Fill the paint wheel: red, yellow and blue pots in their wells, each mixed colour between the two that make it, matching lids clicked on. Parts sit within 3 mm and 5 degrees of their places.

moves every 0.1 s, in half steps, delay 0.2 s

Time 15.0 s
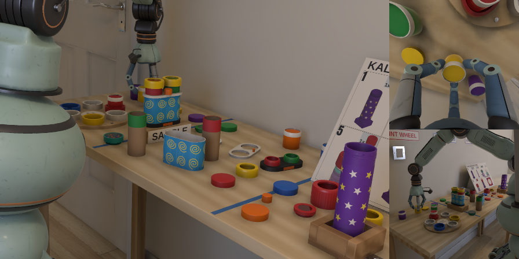C517 R465594655500600500437500577038t500473646i523514646m477514646e448475590

R466450439
R459464424
R454478418497502500500
R450486414
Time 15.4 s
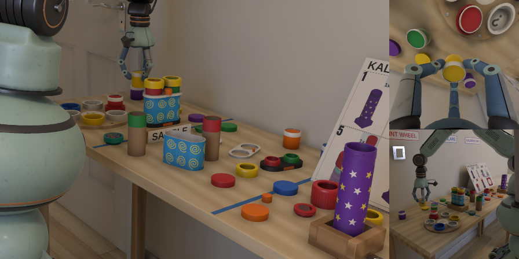C517 R458583644500600501437500577038t500473646i523514646m477514646e444461581

R450490411498502501500
R452494413
R452498413
R453504414
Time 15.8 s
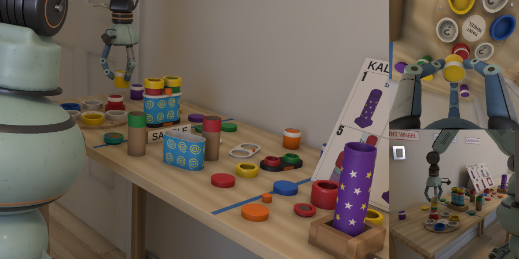C517 R447581624500600500438500578038t500473646i523514646m477513646e440450570

R451512415498502501500
R458524426
R466536439
R479544463
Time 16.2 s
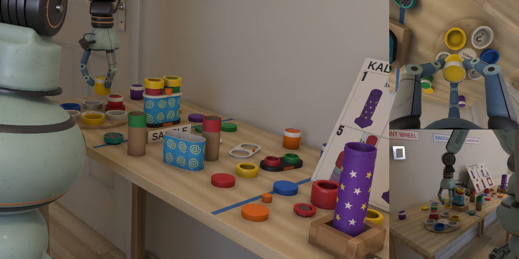C517 R437583606500600500438500579038t500473646i523514646m477514646e436444564

R491542487
R497526497
R500508500i475483486
hold
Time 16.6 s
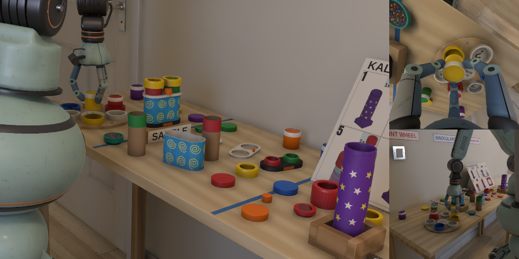C517 R434591601500600500438500579038t500473646i523514646m477513646e436448569

hold
R502508499
R502516496
R502518496
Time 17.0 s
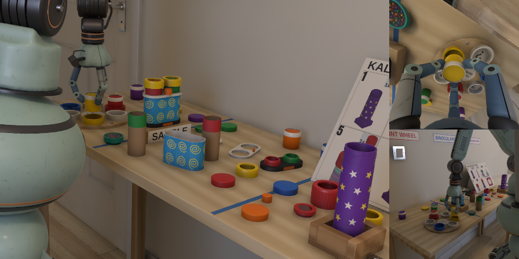C517 R434592601500600500438500579038t500472646i523514646m477514646e436448569

R500520497
R500524500
R500526500502500499500
R500522500
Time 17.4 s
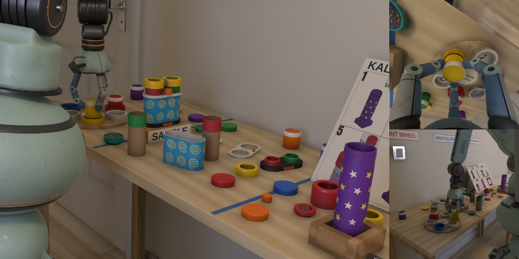C517 R435597600500600500438500579038t500472646i523514646m477514646e437451573

R500514500
R500508500
hold
hold
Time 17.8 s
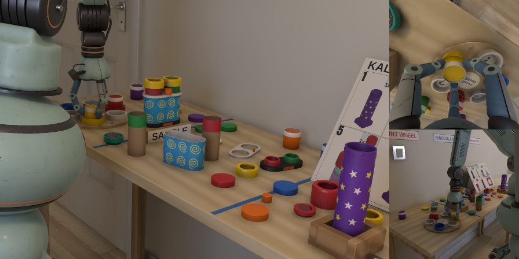C517 R434600600500600500438500579038t500473646i523514646m477514646e437454576

R500502500t500516493i480486490m519487490
R500500500t500506498i493495497m507495497
Rt500499500i501501500m499501500
Rt500497500i503502500m498502500
Rt500496500i503502500m497502500
hold
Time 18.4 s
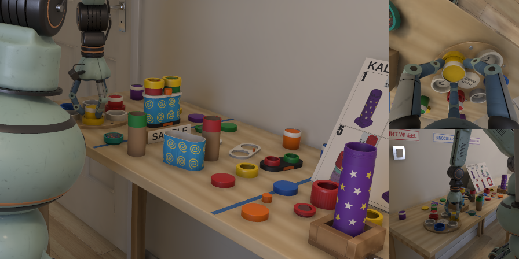C517 R434600600500600500438500579043t500470646i525515646m475515646e437454576

R500496500t500495500i505503500m495503500
R500476500t500483500i515508500m485508500
R500450500i515508500m485508500
R500422500
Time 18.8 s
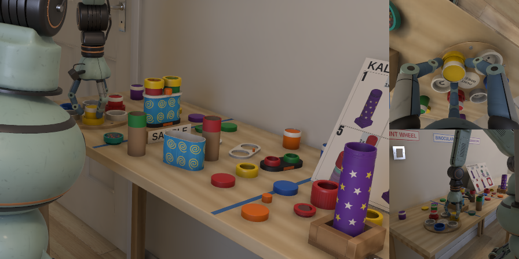C517 R435598600500600500439500579057t500463646i531518647m469518646e437452574

R502402499t500496500
R503392497498502501500
R510392497498504501500
R525398492500506500500
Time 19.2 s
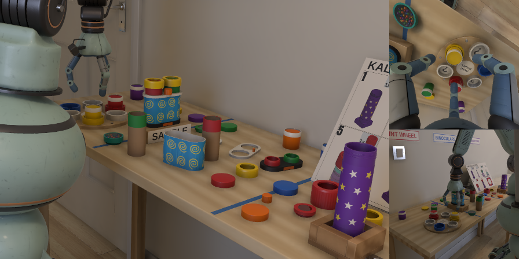C517 R435578600500600500439500579081t500451646i542524646m458524646e434439556

R545406485499506498500
R568428478497510500500
R589454474498514501500
R600478470500518500500
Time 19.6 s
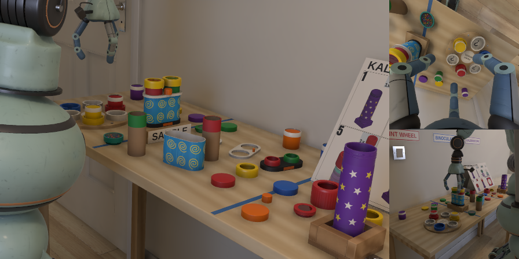C517 R444558597500600500443500582081t500451646i542524646m458524646e433432538

R602498468499520498500
R606510467497522497500
R606518467499522498500
R606522467499524498500
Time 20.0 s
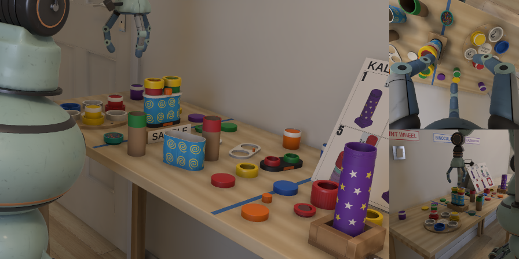C517 R466556590499600500456500590081t500451646i542524646m458524646e437432535

R606522467500524497500
R608520466500524497500
R605520466497526497500
R603522467497526497500
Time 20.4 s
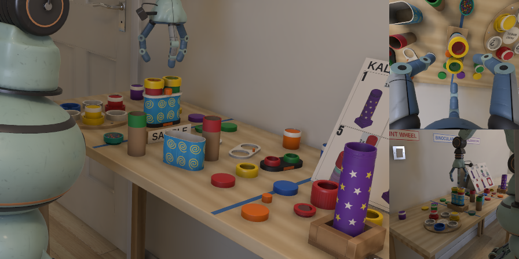C517 R489560583499600501473499596081t500451646i542524646m458524646e446435539

R605522468499526498500
R606522467499526498500
R605522466500526497500
R605520466500526497500
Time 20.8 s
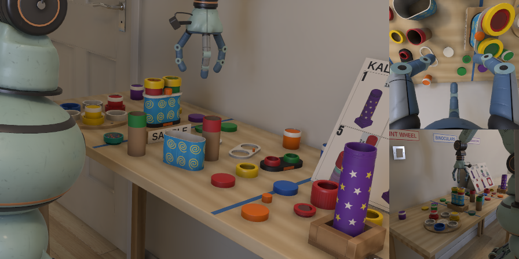C517 R512564576499600500492500600081t500451646i542524646m458524646e459441542

R603520467499526498500
R606520467499524498500
R603520467499524498500
R602520468500524497500
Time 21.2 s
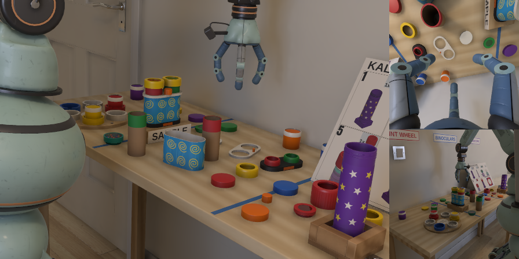C517 R535568569499600500511500599081t500451646i542524646m458524646e473450542

R600520467500522497500
R602520465499520498500
R602522468499520498500
R602528468500520497500
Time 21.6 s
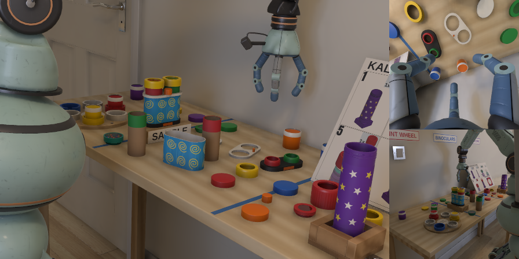C517 R557572562499600500528501596081t500451646i542524646m458524646e487463541

R596536471500516497500
R587550473500514497500
R571560479502510499500
R544560486502506499500
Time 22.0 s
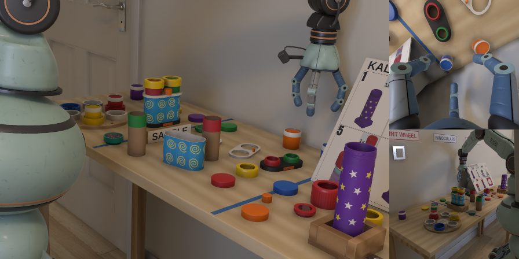C517 R578581555500600500540500591081t500451646i542524646m458524646e501482538

R517552496
R504530499
R500510500499500498500
hold
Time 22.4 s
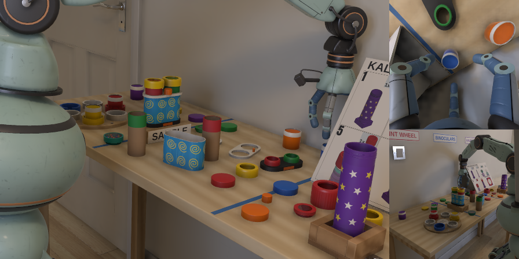C517 R584591553500600500543500590081t500451646i542524646m458524646e506494537

hold
R497516500t500505500i496497500m505498500
R496532501
R497540503t500505500i496498500m504498500
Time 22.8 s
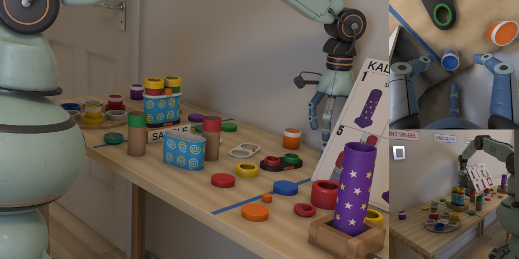C517 R584593553500600500543500590080t500452646i542524646m458524646e506494537

R498540501t500505500i496498500m504497500
R500534500t500505500i496498500m504497500
R500524500t500505500i496498500
R498514501t500505500i496498500m504498500
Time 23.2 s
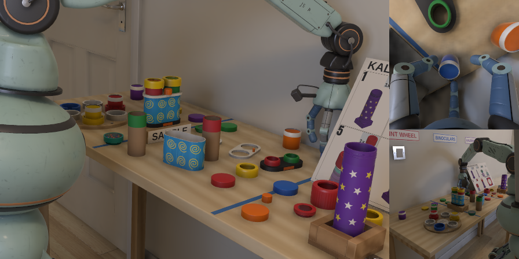C517 R584601553500600500543500590068t500459646i537521647m464521646e507499537

Rt500505500i496498500m504498500
R500500500t500505500i496498500m504498500
Rt500505500i496498500m504498500
Rt500505500i496497500m504498500
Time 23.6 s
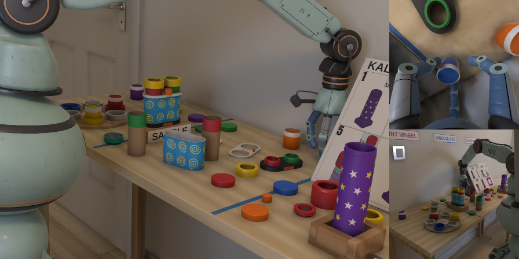C517 R583603553500600500543500590057t500465646i532519647m468519646e508500537

Rt500505500i496497500m504498500
Rt500499500i496498500m499500500
Rt500499500i496498500m499500500
Ri496498500
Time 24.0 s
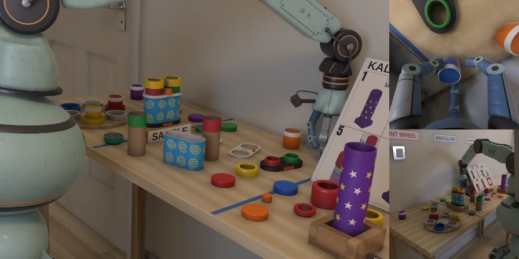C517 R584602553500600500543500590050t500468647i528516647m471518647e508500537

Ri496498500
Ri496498500
Ri496498500
Ri496498500
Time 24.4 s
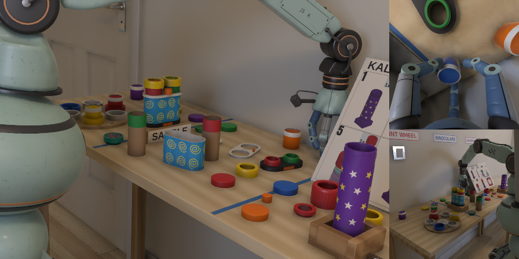C517 R584602553500600500543500590048t500467647i523514647m470518647e508500537

Ri496497500
Ri496497500
Ri496497500
Ri496498500
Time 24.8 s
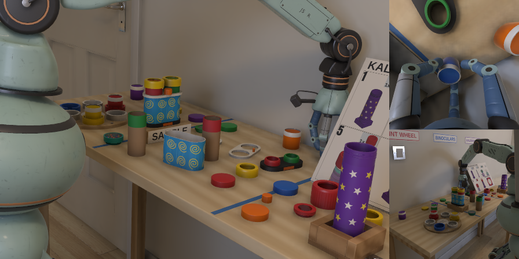C517 R584602553500600500543500590044t500467647i519511647m470518647e508500537

Ri495498500
Ri495498500
Ri495497500
Rt500505499i495497498m505497499
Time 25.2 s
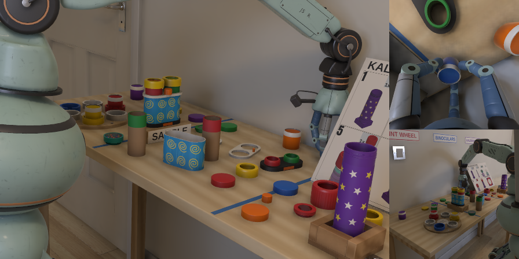C517 R584602553500600500543500590041t500467647i515509647m469518647e508500537

Rt500513496i486492491m516491495
R500496500t500521492i478488484m526485489
R500476500t500521491i477487482m527484487
R500450500i479488484
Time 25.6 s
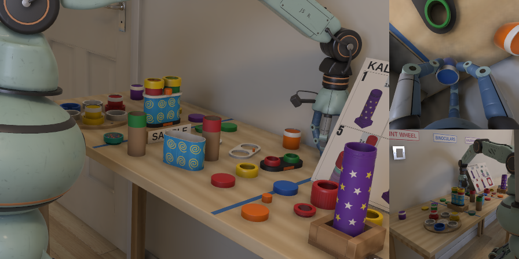C517 R584602553500600500543500590034t500470646i510506645m472517646e508500537

R497424500i479488485
R496404501i480489486
R484398509
R469406519
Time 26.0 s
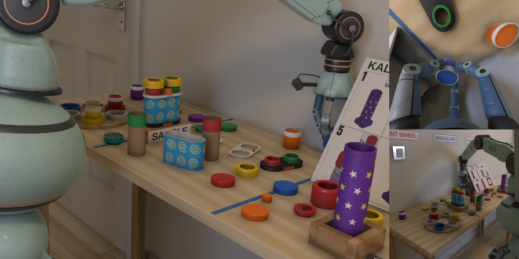C517 R583586553501600500543500590033t500471646i510506644m472517646e504489537

R448418531
R433432542
R422452548
R414468553501502502500
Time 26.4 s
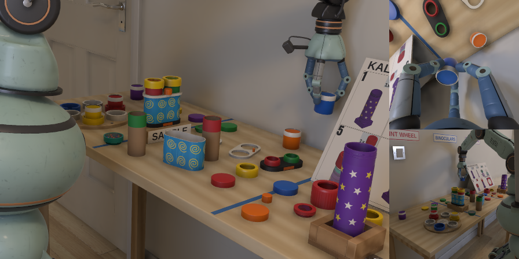C517 R573568560501600500543500590033t500471646i510506644m472517646e495472539

R411480555m525483487
R411486555
R411490555
R408490555
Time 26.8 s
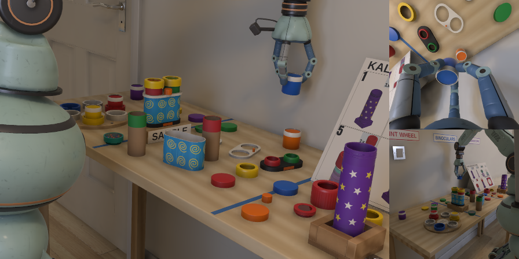C517 R553563572501600500544499590033t500471646i510506644m472517646e482458544

R409490554i481489487
R409492554
R412492554
R408490555
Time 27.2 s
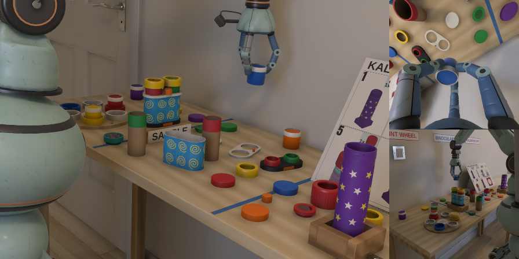C517 R533561583501600500544500590033t500471646i510506644m472517646e470450547

R408490552
R408490550
R408492547
R404492545500502503500
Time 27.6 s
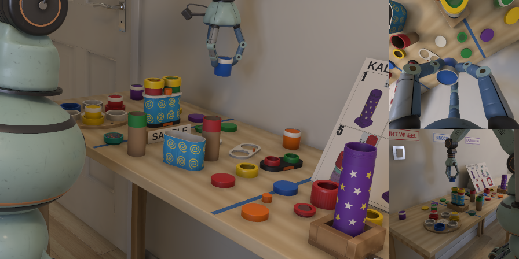C517 R513559595501600500544500590033t500471646i510506644m472517646e459445549

R404490542
R402490539i482490488m525482486
R401492538
R401490535
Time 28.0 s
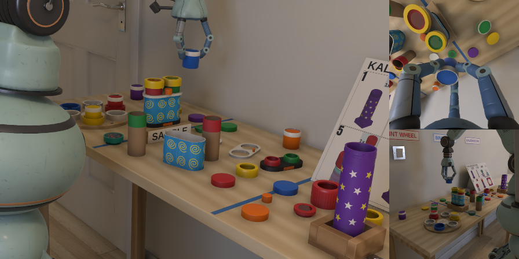C517 R491557605500600500545500589033t500471646i510506644m472517646e450441550

R401490532
R400492530
R400492530501500502500
R398490529
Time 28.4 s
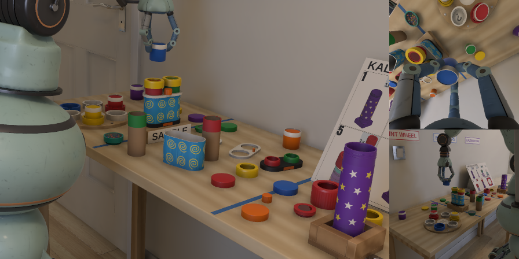C517 R469555612501600500545500590033t500470646i510506644m472517646e442438550

R401490529
R397492530
R400494530
R397496530
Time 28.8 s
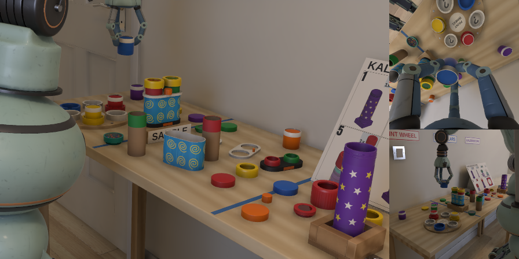C517 R447553618501600500545500589033t500470646i510506644m472517646e435437550

R398506529500502503500t500520491i482490489
R401522529
R414546526
R426566524
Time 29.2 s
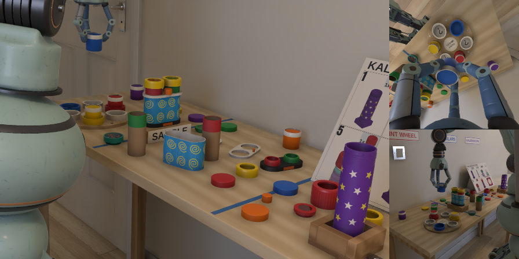C517 R424555624501600500545500589033t500471646i510506645m472517646e429439556

R447584519
R467598510
R485600505
R494598502
